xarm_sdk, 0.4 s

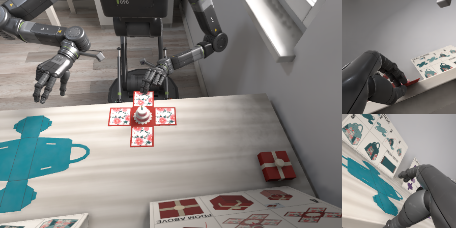R 517 -269 68, 58 -36 -73, 73 -18 66, 96, tips 15 -13 123, 24 106 124, 6 106 126, -10 40 66, -22 39 60. L 447 34 2, 88 -41 -24, -26 1 -97, 0, tips 15 -39 124, 23 -51 125, 6 -52 125, -10 -40 64, -21 -39 58. Base. Camera 979 68 638, -55 8 -83, 7 100 6
right.set_servo_cartesian([516.8, -269.5, 68.1, 137.9, 9.0, 68.3])
right.set_gripper_position(850)
right.move_thumb(14.6, -12.7, 122.8)
right.move_index(23.9, 105.6, 124.4)
right.move_middle(6.2, 105.8, 125.7)
right.move_ring(-9.8, 40.0, 65.8)
right.move_little(-21.7, 38.7, 59.8)
left.set_servo_cartesian([447.0, 33.7, 2.1, -103.8, -5.4, -113.4])
left.set_gripper_position(0)
left.move_thumb(15.0, -38.5, 123.5)
left.move_index(23.1, -50.9, 124.5)
left.move_middle(6.3, -52.4, 125.2)
left.move_ring(-9.6, -40.1, 64.2)
left.move_little(-21.3, -39.2, 58.0)
base.move(0.0, 0.0, 0.0)

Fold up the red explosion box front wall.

right.set_servo_cartesian([515.0, -274.5, 64.1, 136.2, 4.6, 63.7])
right.move_thumb(14.7, -12.8, 123.0)
right.move_index(23.8, 105.8, 124.3)
right.move_middle(6.2, 105.2, 125.7)
right.move_ring(-9.9, 40.1, 65.0)
right.move_little(-21.6, 38.6, 59.8)
left.set_servo_cartesian([444.1, 28.3, 12.8, -110.4, -8.2, -111.5])
left.set_gripper_position(3)
left.move_thumb(17.0, -52.0, 118.3)
left.move_index(22.2, -45.9, 122.0)
left.move_middle(5.4, -42.3, 120.1)
left.move_ring(-9.5, -40.1, 60.0)
left.move_little(-20.1, -40.2, 54.5)
